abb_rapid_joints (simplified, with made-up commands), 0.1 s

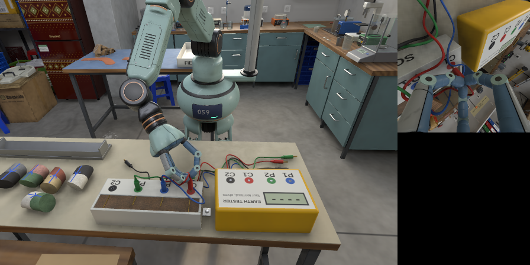R joints 17 41 88 73 47 -121, 648 -27 104, 50 55 -67, 43 51 74, 2, tips 0 -7 131, 8 4 134, -10 4 133. Torso joints 281. Base. Camera 1052 30 516, -83 -6 -56, -6 100 -3
MoveAbsJ [17.0,41.2,88.1,73.2,46.7,-120.7], v10, fine, tool0;
g_MoveTo 2.0;
Set_thumb [0.0,-7.0,131.0];
Set_index [8.2,4.0,134.0];
Set_middle [-10.3,3.9,133.5];
Set_torso [280.9];
Set_base [0.0,0.0,0.0];

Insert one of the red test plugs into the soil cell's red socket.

MoveAbsJ [17.0,41.4,88.0,73.2,46.7,-120.7], v20, fine, tool0;
g_MoveTo 0.0;
Set_thumb [0.0,-5.8,130.6];
Set_index [2.0,1.0,129.7];
Set_middle [-3.9,1.8,129.7];
Set_base [0.0,0.1,0.0];
